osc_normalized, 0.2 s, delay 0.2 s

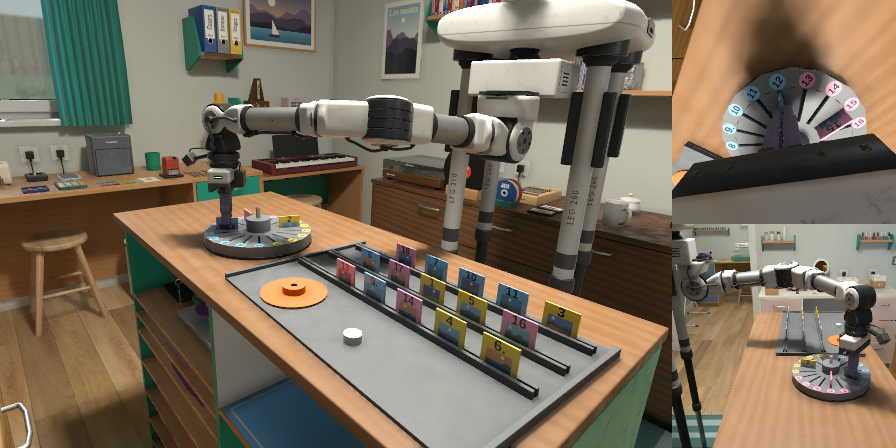R 706 -449 56, 0 0 -100, -77 -64 0, 2. Base. Camera 1288 346 336, -74 -60 -29, -63 77 2

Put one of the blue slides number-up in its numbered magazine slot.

[0.000, 0.000, 0.000, 0.000, 0.000, 0.000, 0.75, 0.000, 0.000, 0.000]
